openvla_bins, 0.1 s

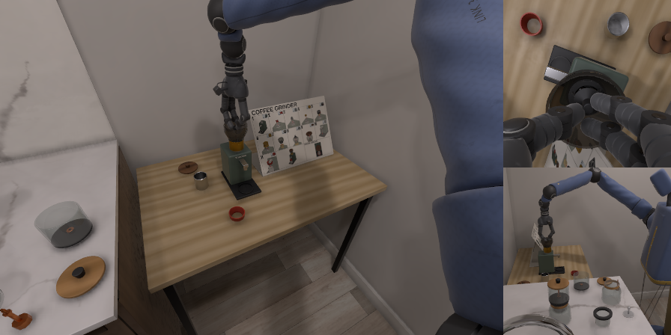R -57 -164 813, -1 79 61, -67 -45 59, 0, tips 0 -14 177, 15 13 179, -15 4 175. Base. Head -17 37. Camera 634, 0 -80 -61

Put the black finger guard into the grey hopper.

128 128 128 128 128 128 8 128 127 128 128 129 128 128 129 128 128 128 128 128 128
